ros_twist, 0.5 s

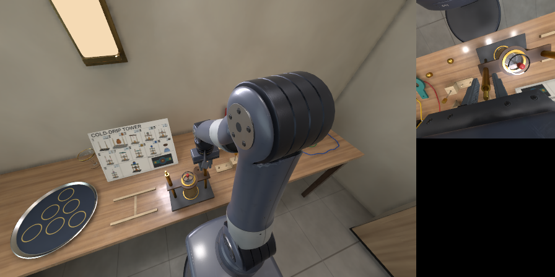R 373 24 233, 0 0 -100, 0 100 0, 31. Base. Camera 17 128 803, 66 -22 -72, -31 -95 0

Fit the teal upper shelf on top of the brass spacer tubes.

twist: {linear: {x: 0.001, y: 0.000, z: 0.034}, angular: {x: 0.00, y: 0.00, z: 0.00}}
gripper: {position: 0.031}
cmd_vel: {linear: {x: 0.000, y: 0.000}, angular: {z: 0.000}}
